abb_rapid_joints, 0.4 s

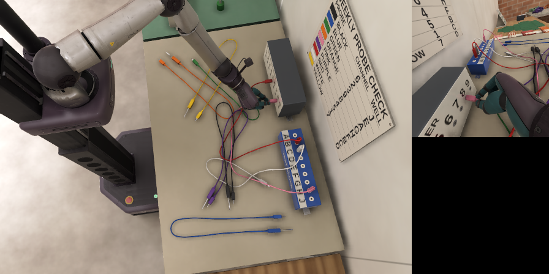R joints -28 88 -19 75 88 -36 46, 678 8 55, 76 2 -65, -1 -100 -3, 0, tips 11 39 124, 16 54 126, 7 44 64, -10 41 57, -21 40 52. Torso joints 930. Base. Camera 422 -490 1168, 0 33 -94, 99 -14 -5
MoveAbsJ [-28.1,88.0,-18.9,74.5,87.8,-35.6,45.6], vmax, fine, tool0;
g_MoveTo 0.0;
Set_thumb [10.8,39.0,124.4];
Set_index [16.1,54.2,126.3];
Set_middle [6.5,43.6,64.3];
Set_ring [-9.6,40.8,57.5];
Set_little [-21.3,40.2,51.8];
Set_torso [930.1];
Set_base [0.0,0.0,0.0];

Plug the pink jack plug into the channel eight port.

MoveAbsJ [-28.3,88.1,-19.3,74.6,86.9,-35.4,46.7], vmax, fine, tool0;
Set_thumb [14.8,34.5,123.9];
Set_index [15.6,59.3,125.3];
Set_middle [6.5,43.0,70.6];
Set_ring [-9.5,40.5,62.4];
Set_little [-20.6,40.0,56.1];
Set_base [0.2,0.0,0.0];
